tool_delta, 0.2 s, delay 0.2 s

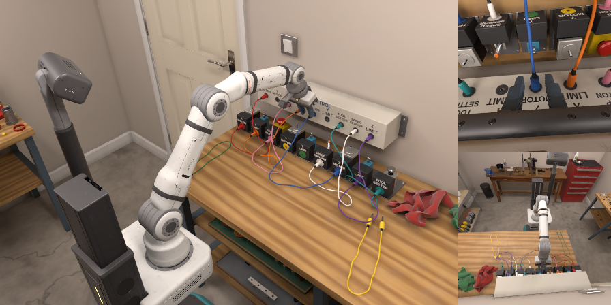R 225 895 1456, 28 92 27, -70 0 72, 30. Base. Camera 1110, -5 59 81, 100 9 0

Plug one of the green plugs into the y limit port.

R576514454493500484500 B500500500
